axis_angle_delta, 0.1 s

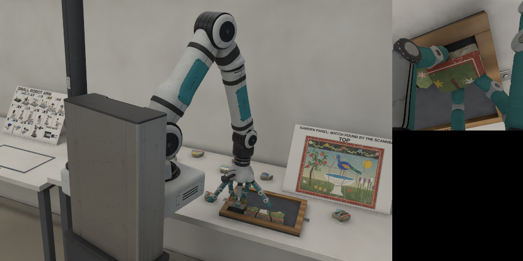R 421 -92 60, 0 0 -100, 87 49 0, 45, tips 0 -31 146, 101 -33 139, 17 24 146, -18 25 147, -110 -35 131. Base. Camera -648 -639 746, 77 55 -33, 59 -80 5

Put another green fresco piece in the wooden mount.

position: 0.1 0.0 -0.5; rotation: -0.59 -0.61 -0.53 1.7; gripper: 3.1; thumb: 0.0 0.9 -0.4; index: 0.5 -0.1 -0.4; middle: -0.3 -0.5 -0.2; ring: 0.4 -0.8 -0.3; little: 0.0 0.0 0.0
base: 0.0 0.0 0.0
